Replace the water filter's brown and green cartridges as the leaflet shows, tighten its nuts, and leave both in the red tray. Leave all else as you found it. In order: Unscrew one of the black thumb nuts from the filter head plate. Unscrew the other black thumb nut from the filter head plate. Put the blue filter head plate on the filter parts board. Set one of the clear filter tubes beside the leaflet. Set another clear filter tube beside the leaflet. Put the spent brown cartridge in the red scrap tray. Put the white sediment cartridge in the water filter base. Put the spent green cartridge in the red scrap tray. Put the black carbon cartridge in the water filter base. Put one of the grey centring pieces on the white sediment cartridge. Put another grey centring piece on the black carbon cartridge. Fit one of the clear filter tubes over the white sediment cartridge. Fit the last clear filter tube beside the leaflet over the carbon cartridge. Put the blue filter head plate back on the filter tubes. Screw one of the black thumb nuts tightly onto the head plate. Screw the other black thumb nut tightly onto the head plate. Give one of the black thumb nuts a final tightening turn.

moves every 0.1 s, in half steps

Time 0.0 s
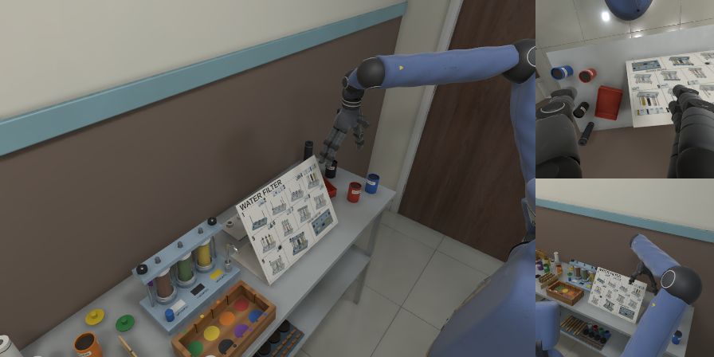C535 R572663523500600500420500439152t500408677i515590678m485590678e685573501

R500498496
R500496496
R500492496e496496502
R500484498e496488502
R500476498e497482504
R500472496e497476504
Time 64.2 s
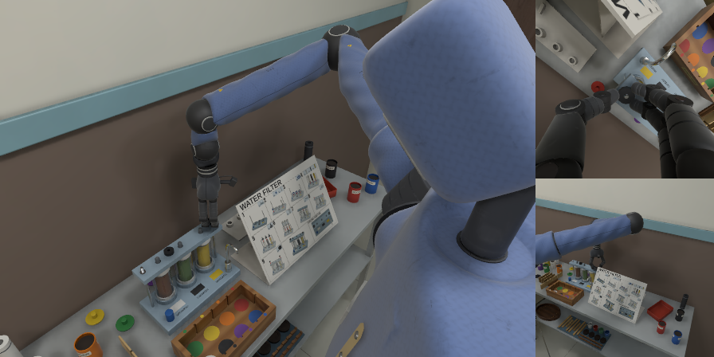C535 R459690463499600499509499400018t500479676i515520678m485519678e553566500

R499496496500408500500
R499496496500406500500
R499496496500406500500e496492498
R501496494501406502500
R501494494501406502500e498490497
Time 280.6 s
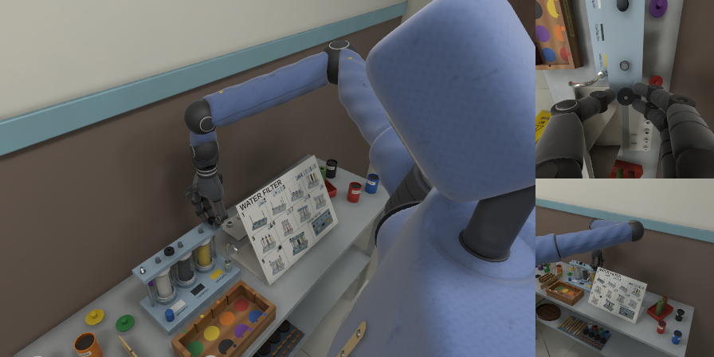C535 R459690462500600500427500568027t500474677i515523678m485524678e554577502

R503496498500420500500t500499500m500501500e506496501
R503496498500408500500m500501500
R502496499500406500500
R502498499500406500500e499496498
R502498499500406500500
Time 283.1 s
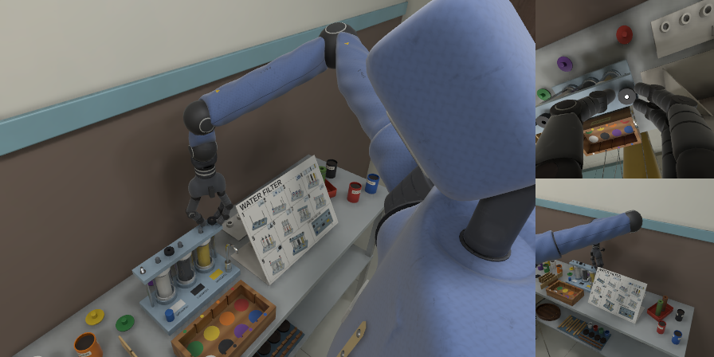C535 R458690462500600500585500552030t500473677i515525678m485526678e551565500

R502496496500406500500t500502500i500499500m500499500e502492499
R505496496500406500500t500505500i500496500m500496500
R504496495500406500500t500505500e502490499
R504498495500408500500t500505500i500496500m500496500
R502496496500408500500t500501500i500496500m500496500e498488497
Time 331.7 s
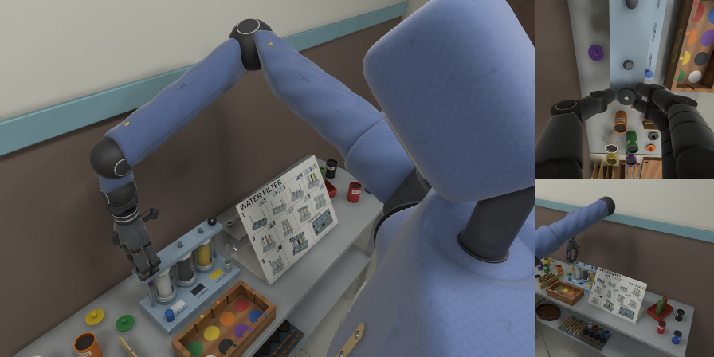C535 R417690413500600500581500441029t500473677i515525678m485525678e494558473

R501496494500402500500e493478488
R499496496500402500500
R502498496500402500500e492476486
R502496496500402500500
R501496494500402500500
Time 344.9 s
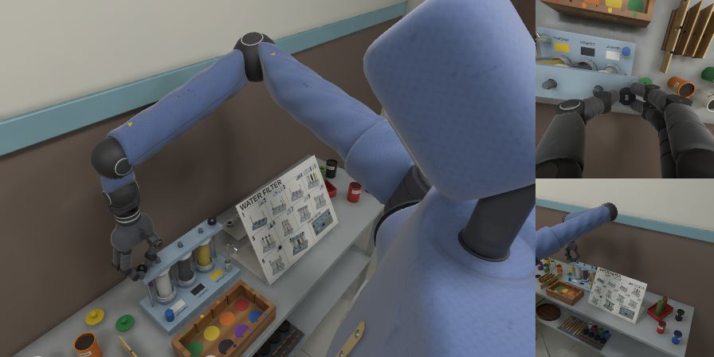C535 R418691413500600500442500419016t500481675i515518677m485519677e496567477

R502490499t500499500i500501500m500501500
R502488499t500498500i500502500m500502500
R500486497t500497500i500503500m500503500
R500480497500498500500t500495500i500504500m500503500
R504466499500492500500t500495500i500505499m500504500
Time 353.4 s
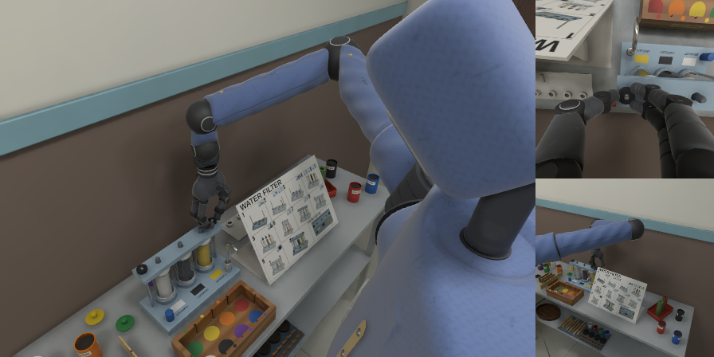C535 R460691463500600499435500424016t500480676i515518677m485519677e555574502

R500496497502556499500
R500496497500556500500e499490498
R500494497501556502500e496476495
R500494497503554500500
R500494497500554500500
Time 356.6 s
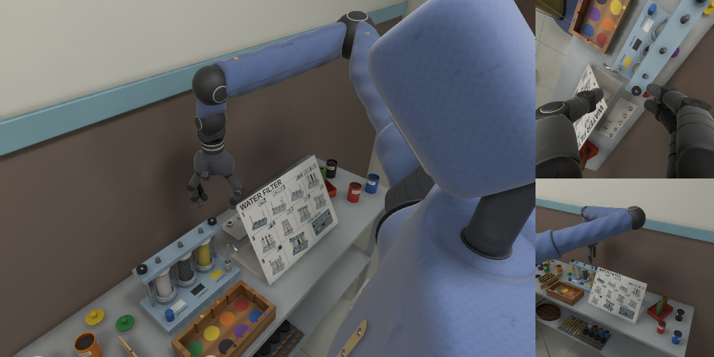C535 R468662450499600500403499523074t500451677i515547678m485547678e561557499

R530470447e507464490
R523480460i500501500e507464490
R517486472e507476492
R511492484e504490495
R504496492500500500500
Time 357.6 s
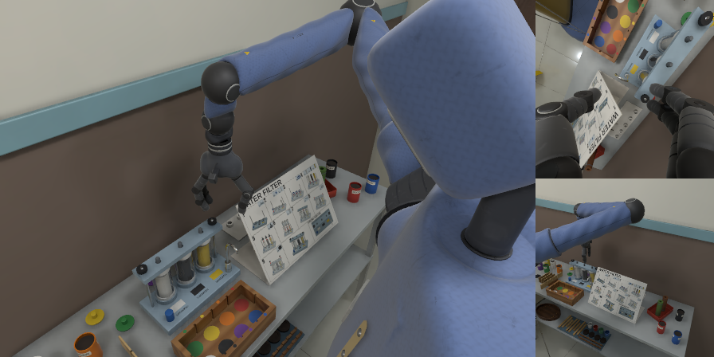C535 R473657441500600500403500523079t500448677i515550678m485550678e562548496

hold
hold
hold
hold
hold
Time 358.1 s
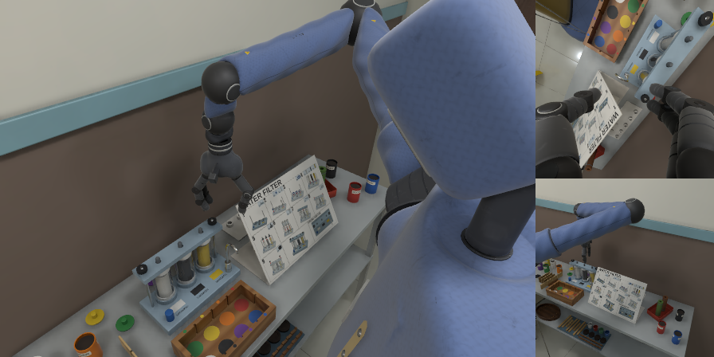C535 R474657441500600500403500523079t500448677i515550678m485550678e562548497

done
